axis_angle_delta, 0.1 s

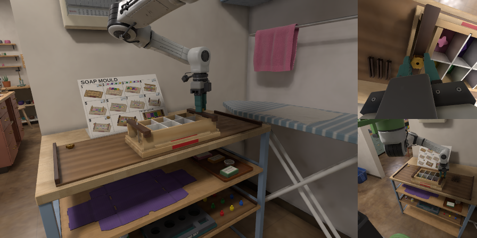R 677 -199 960, 0 0 -100, -44 90 0, 29. Base. Camera -55 347 1162, 83 -49 -26, -52 -86 -5

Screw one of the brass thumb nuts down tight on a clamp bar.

position: 0.1 0.1 0.0; rotation: 0.00 0.00 -1.00 30.1; gripper: 1.6
base: 0.0 0.0 0.0
